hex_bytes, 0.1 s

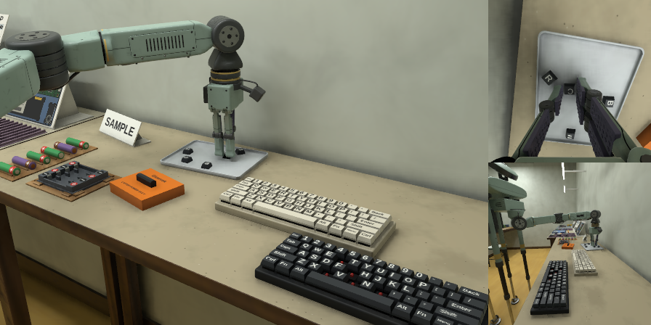R -42 405 1058, 0 100 0, -32 0 -95, 21. Base. Camera 436, 0 39 92, 100 1 0

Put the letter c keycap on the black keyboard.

80180280C800800800D2D800800800
